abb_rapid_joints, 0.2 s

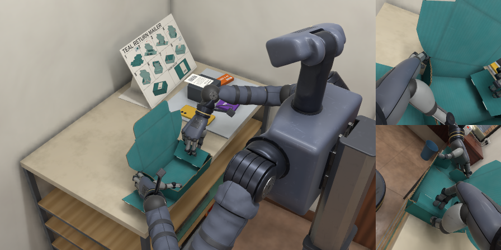R joints 41 36 -53 102 79 -72 -45, 451 -73 885, 1 1 -100, -5 100 1, 22, tips 14 28 124, 23 65 125, 6 65 123, -10 41 63, -22 40 57. L joints 2 45 -32 111 50 -23 61, 466 113 868, 8 -86 -50, -99 -14 7, 96, tips 24 37 106, 20 -127 109, 4 -128 109, -12 -124 110, -29 -120 89. Torso joints 740. Base. Camera -254 873 1980, 48 -61 -64, -78 -62 0
T_ROB_R: MoveAbsJ [40.6,35.6,-52.6,101.6,78.6,-71.6,-45.4], vmax, fine, tool0;
T_ROB_R: g_MoveTo 21.8;
T_ROB_R: Set_thumb [13.8,28.3,124.1];
T_ROB_R: Set_index [23.2,65.1,124.9];
T_ROB_R: Set_middle [6.4,65.2,122.7];
T_ROB_R: Set_ring [-10.2,40.5,62.7];
T_ROB_R: Set_little [-21.7,39.8,57.1];
T_ROB_L: MoveAbsJ [2.0,44.6,-32.4,110.6,49.9,-22.9,60.8], vmax, fine, tool0;
T_ROB_L: g_MoveTo 96.0;
T_ROB_L: Set_thumb [24.3,37.1,106.0];
T_ROB_L: Set_index [20.4,-126.8,108.8];
T_ROB_L: Set_middle [4.0,-127.8,109.4];
T_ROB_L: Set_ring [-12.3,-124.2,110.1];
T_ROB_L: Set_little [-29.0,-120.0,89.3];
Set_torso [739.7];
Set_base [0.0,0.0,0.0];

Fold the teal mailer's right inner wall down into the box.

T_ROB_R: MoveAbsJ [38.0,36.6,-51.4,99.3,81.5,-69.4,-50.5], vmax, fine, tool0;
T_ROB_R: g_MoveTo 6.5;
T_ROB_R: Set_thumb [15.4,36.2,122.4];
T_ROB_R: Set_index [23.7,60.5,123.9];
T_ROB_R: Set_middle [6.6,62.9,123.6];
T_ROB_R: Set_ring [-10.2,40.6,62.4];
T_ROB_R: Set_little [-21.3,39.8,57.1];
T_ROB_L: MoveAbsJ [3.0,44.6,-34.2,108.5,51.2,-20.3,58.5], vmax, fine, tool0;
T_ROB_L: Set_thumb [14.6,31.5,110.0];
T_ROB_L: Set_index [21.2,-125.3,109.4];
T_ROB_L: Set_middle [4.0,-127.6,109.5];
T_ROB_L: Set_ring [-12.4,-124.6,110.7];
T_ROB_L: Set_little [-28.7,-120.1,89.2];
Set_torso [738.4];
Set_base [-0.1,0.1,0.0];
